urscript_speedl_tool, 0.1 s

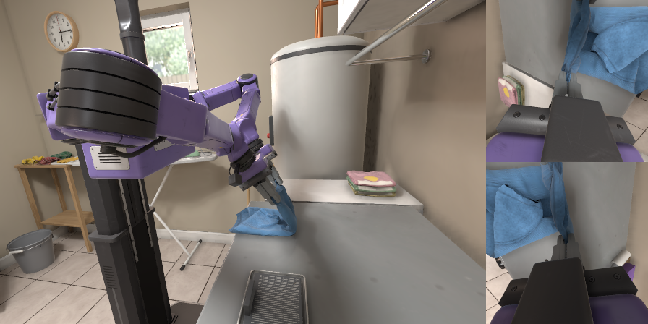R 69 255 565, 57 82 3, 81 -55 -18, 6. L 98 253 686, 50 82 -27, -81 55 19, 6. Base. Camera 1222, -2 25 97, 100 6 0

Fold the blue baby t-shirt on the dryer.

speedl(in_tool([0.004, -0.115, -0.026, -0.34, 0.02, -0.03]), a=5) # right
rq_move(235) # right
speedl(in_tool([0.007, 0.116, -0.023, 0.32, 0.00, 0.05]), a=5) # left
rq_move(235) # left
set_base([0.000, 0.000, 0.00])
